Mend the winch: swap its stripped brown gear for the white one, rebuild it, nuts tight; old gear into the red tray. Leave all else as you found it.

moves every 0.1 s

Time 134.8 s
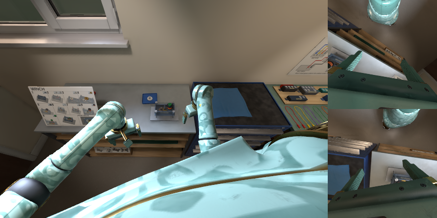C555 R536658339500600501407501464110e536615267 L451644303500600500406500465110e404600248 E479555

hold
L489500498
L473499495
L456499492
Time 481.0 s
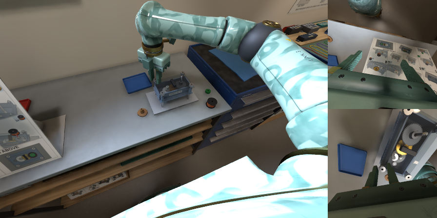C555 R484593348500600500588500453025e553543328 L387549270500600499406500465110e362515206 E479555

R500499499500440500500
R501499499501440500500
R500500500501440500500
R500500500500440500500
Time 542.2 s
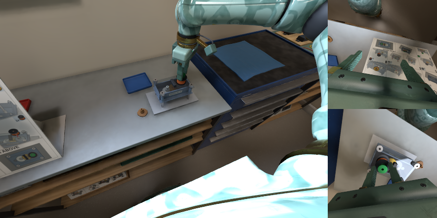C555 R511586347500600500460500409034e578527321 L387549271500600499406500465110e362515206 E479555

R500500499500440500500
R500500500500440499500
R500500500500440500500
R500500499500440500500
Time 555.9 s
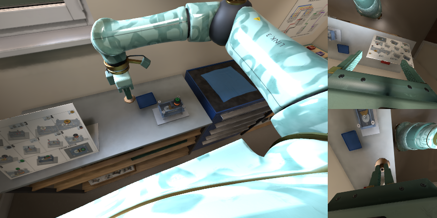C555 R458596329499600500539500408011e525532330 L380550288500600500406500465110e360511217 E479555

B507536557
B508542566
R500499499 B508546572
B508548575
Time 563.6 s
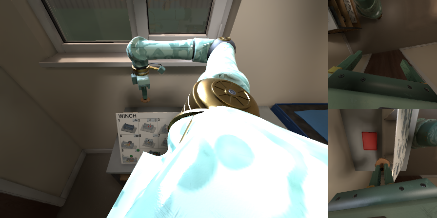C545 R472600369500600500521500402011e542544358 L373553188500600500460500408110e410515128 E433545

R537513548501514500500
R535524545501513500500e517508491
R530536539500510500500e509508494
R524545532500508500500e503505498
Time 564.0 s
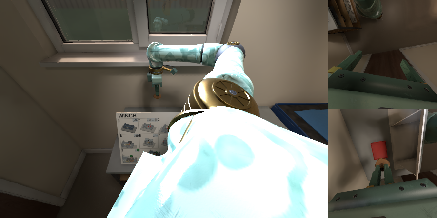C545 R485612386500600498505498400011e550546355 L373553188500600500460500408110e410515128 E433545

R516552522501506500500e495501502
R511557514502504500500
R505555507
R502550503
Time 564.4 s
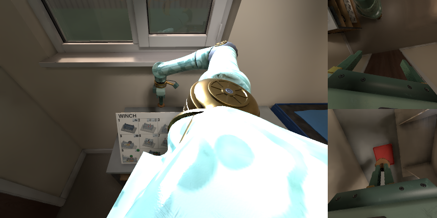C545 R489632391500600499499499400011e544546357 L373553188500600500460500408110e410515128 E433545

R501540501
R501529500
R501515500
R501505500
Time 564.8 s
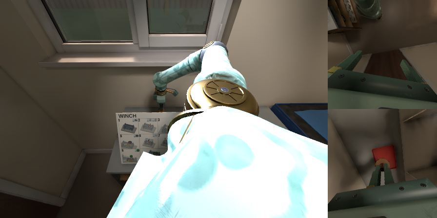C545 R489646391500600500499500400011e538547360 L373553188500600500460500408110e410515128 E433545

hold
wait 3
R499500500
hold
hold
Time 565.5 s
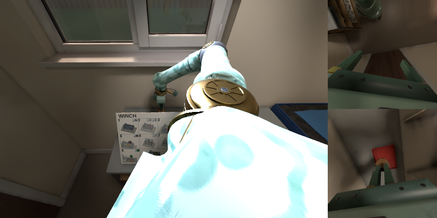C545 R489646391500600500499500400011e537547360 L373553188500600500460500408110e410515128 E433545

hold
R496513499
R493528498e476509505
R489537498500500500500e470515505
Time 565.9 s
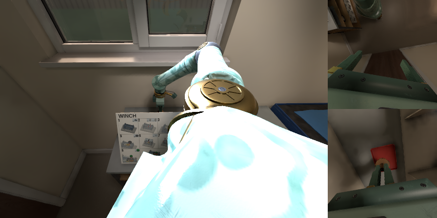C545 R488650391500600499499499400011e532548361 L373553188500600500460500408110e410515128 E433545

R489540498
R490542498
R492541498
R495532499
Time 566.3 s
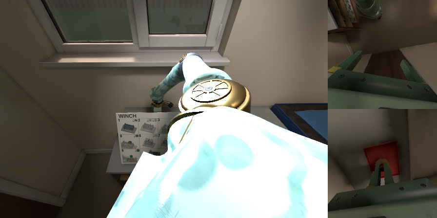C545 R483670390500600499499499400011e518558362 L373554188500600500460500408110e410515128 E433545

R498521500
R500510500
R500503500
hold
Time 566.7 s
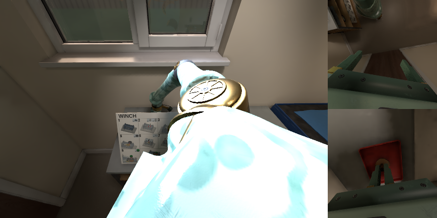C545 R483676390500600499499499400011e514563361 L373554188500600500460500408110e410515128 E433545

hold
R500500500
R501502500
R501503500
R500504500
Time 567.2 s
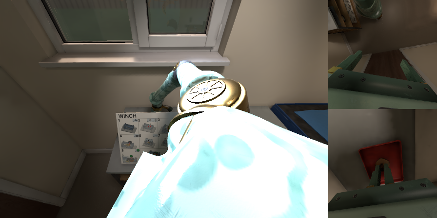C545 R483677390500600499499499400011e514564360 L373554188500600500460500408110e410515128 E433545

R500500500
hold
R500500500
hold
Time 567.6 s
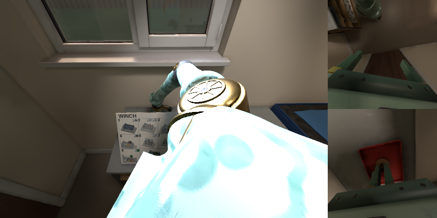C545 R483677390500600499499499400011e514564360 L373554188500600500460500408110e410515128 E433545

hold
hold
R500500500500500500525
R499500500
hold
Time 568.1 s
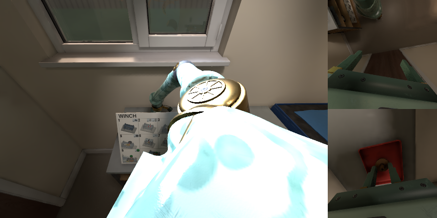C545 R483677390500600499499499400036e514564360 L373554188500600500460500408110e410515128 E433545

hold
hold
R501488499
R501471500
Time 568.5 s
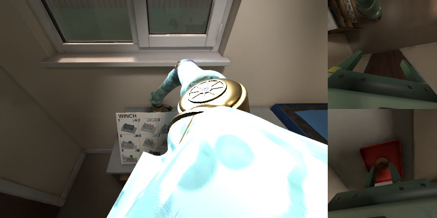C545 R483675390500600499499499400036e515562361 L373554188500600500460500408110e410515128 E433545

R500454500
R500444499
R501439499
R501438500
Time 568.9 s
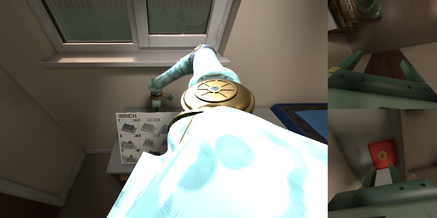C545 R482649390499600500499500400036e529550362 L373554188500600500460500408110e410515128 E433545

R500437500
R500437500
R500439499
R499443496
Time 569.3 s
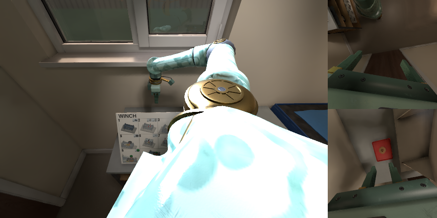C545 R482623390499600501499501400036e542545358 L373554188500600500460500408110e410515128 E433545

R496446491
R493449486
R489454479499500499500
R486461473
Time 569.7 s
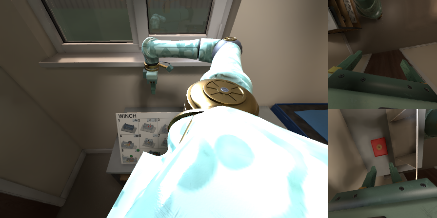C545 R479602383499600501499501400036e546543356 L373554188500600500460500408110e410515128 E433545

R486471473
R489483478
R493492486
R497497494
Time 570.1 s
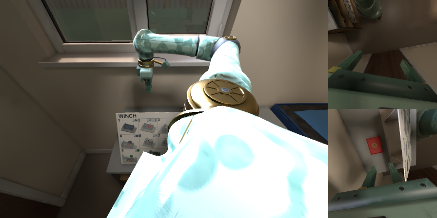C545 R475596376500600501499501400036e545542357 L373554188500600500460500408110e410515128 E433545

hold
hold
hold
hold
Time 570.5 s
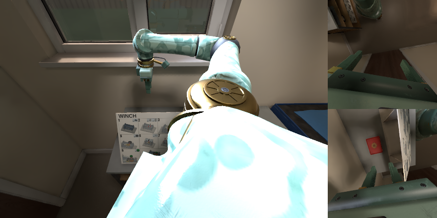C545 R475596375500600500499500400036e545542357 L373554188500600500460500408110e410515128 E433545

hold
hold
hold
hold
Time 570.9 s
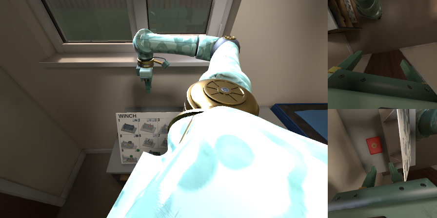C545 R475596375500600500499500400036e545542357 L373554188500600500460500408110e410515128 E433545

done
